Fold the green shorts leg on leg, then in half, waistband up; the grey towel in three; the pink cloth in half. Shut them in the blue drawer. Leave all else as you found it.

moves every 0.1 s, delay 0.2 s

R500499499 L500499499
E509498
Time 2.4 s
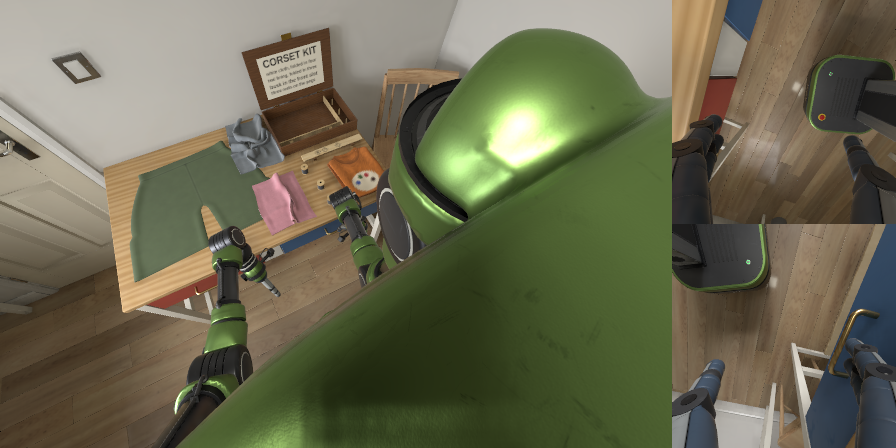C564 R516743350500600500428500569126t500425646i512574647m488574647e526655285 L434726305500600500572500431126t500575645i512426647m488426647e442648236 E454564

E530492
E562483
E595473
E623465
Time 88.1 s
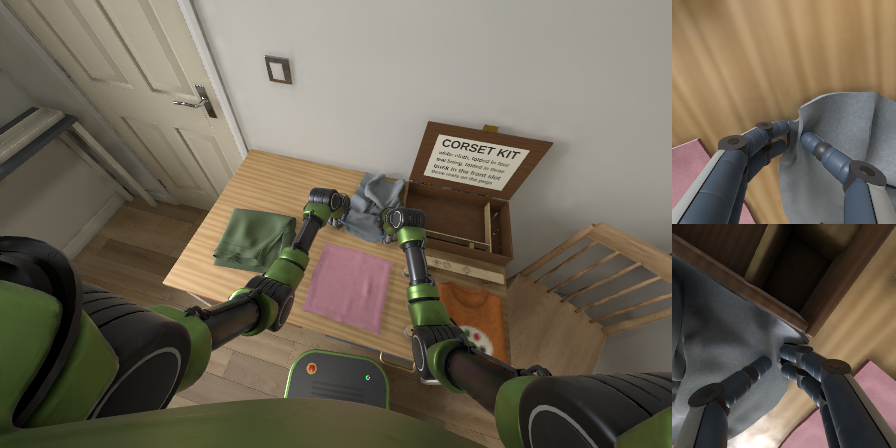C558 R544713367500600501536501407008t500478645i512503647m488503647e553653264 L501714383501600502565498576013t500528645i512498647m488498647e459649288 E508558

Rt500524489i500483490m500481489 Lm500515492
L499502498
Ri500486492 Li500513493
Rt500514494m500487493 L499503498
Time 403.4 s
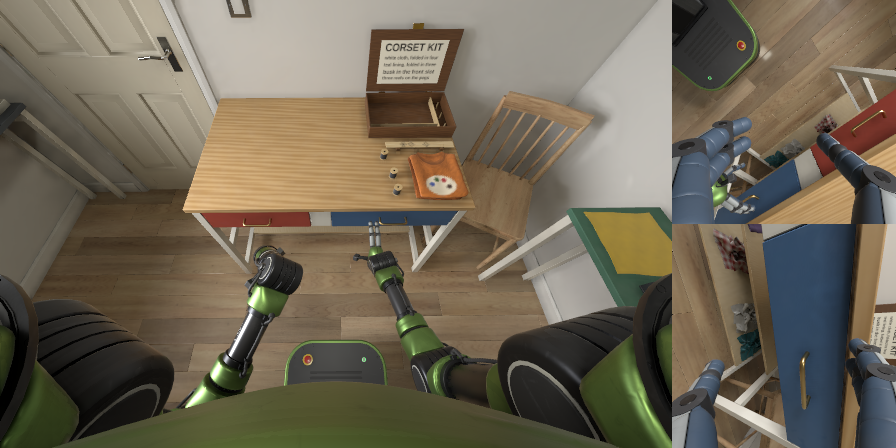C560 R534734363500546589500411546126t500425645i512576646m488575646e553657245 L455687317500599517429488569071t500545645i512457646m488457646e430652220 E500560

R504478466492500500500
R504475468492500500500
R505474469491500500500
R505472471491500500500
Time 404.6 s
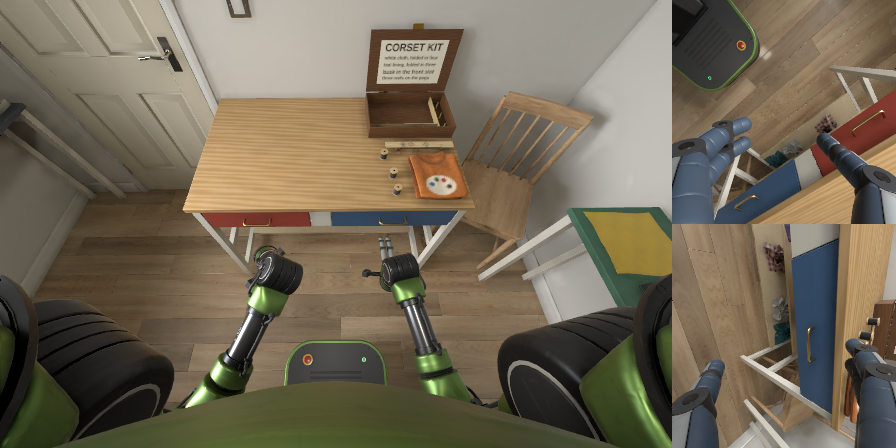C560 R539709333500571571500429571126t500425646i512574647m488575646e558654222 L455687317500599517429488569071t500545645i512457646m488457646e430652220 E500560

hold
R500498499499500499500
hold
hold
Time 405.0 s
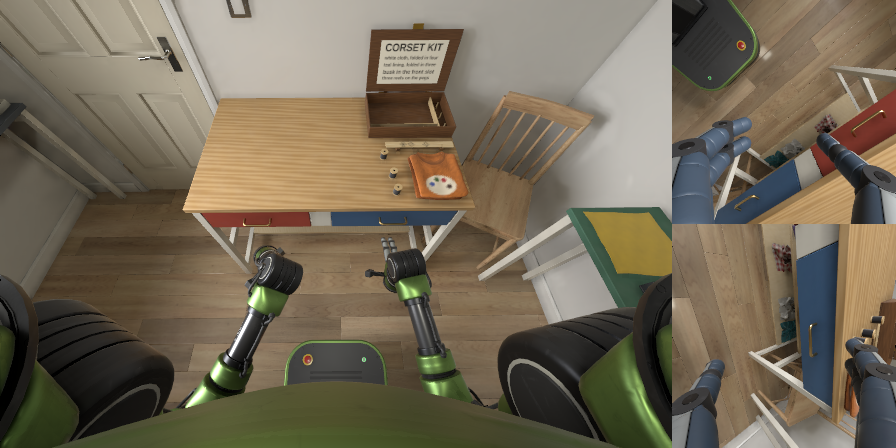C560 R540702328499576565500435576126t500425646i512574647m488575646e558653221 L455687317500599517429488569071t500545645i512457646m488457646e430652220 E500560

hold
hold
hold
hold
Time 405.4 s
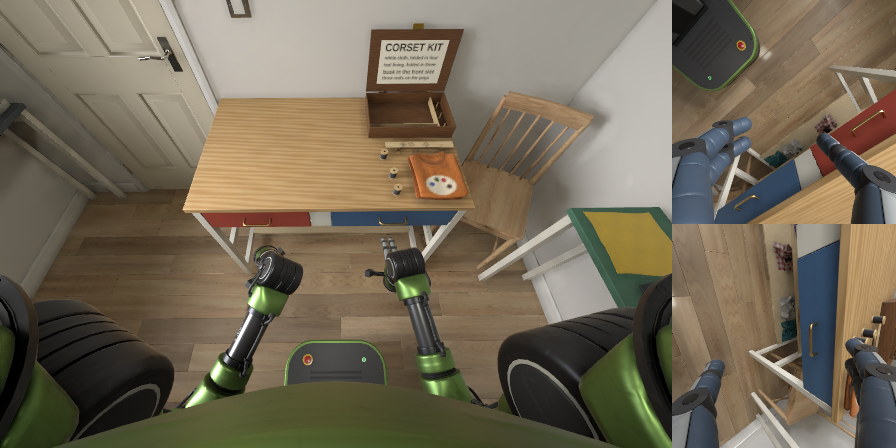C560 R540702328500576565499435576126t500425646i512574647m488575646e558654221 L455687317500599517429488569071t500545645i512457646m488457646e430652220 E500560

hold
hold
hold
hold
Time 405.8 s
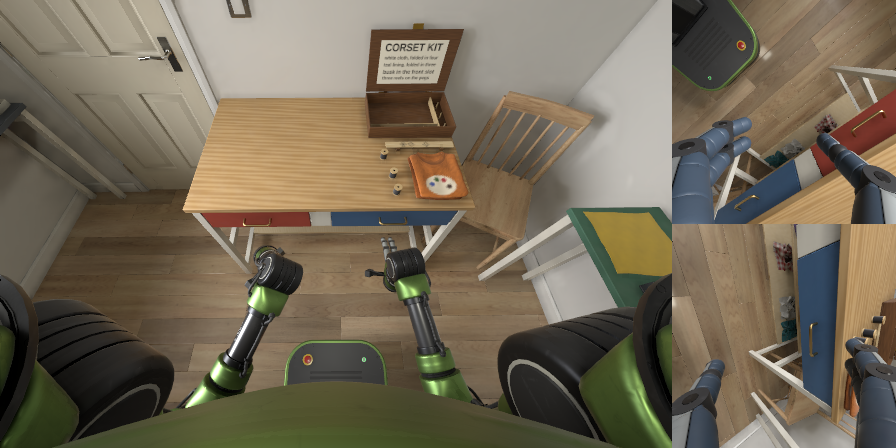C560 R540702328500576565499435576126t500425646i512574647m488575646e558654222 L455687317500599517429488569071t500545645i512457646m488457646e430652220 E500560

hold
hold
hold
hold
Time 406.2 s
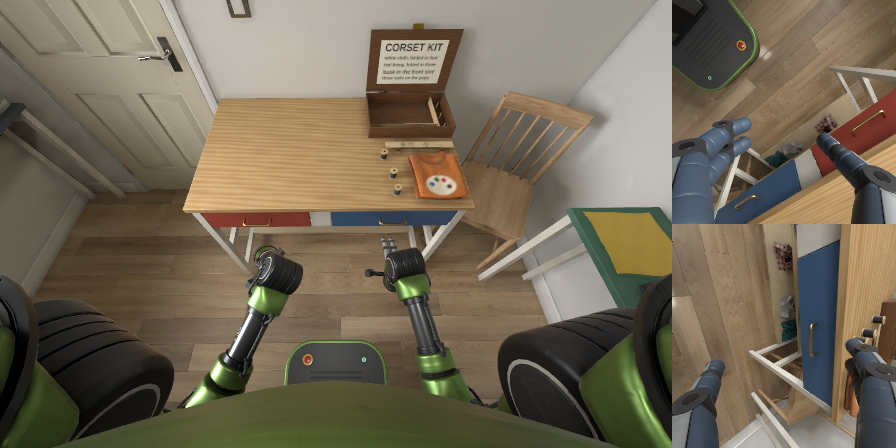C560 R540703328500576565499435576126t500425646i512574647m488575646e558654222 L455687317500599517429488569071t500545645i512457646m488457646e430652220 E500560

done
